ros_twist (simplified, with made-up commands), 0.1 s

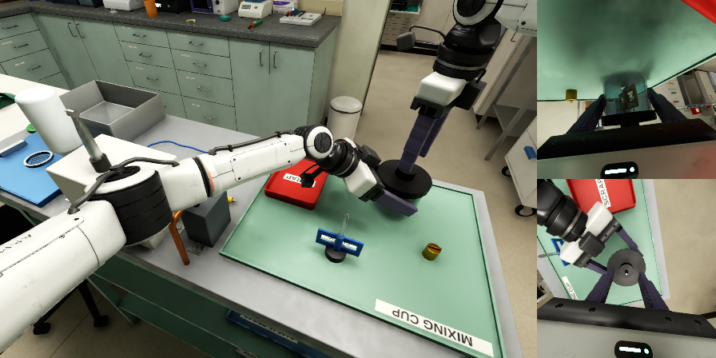R 599 -203 146, 1 0 -100, 79 -61 0, 56. L 600 -205 45, 21 -79 -57, 97 26 0, 95. Camera 152 13 465, 72 12 -68, 16 -99 0

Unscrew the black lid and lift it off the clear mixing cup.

right_twist: {linear: {x: 0.001, y: 0.000, z: -0.100}, angular: {x: 0.00, y: 0.00, z: 0.00}}
right_gripper: {position: 0.048}
left_twist: {linear: {x: 0.000, y: 0.000, z: 0.000}, angular: {x: 0.00, y: 0.00, z: 0.00}}
left_gripper: {position: 0.085}
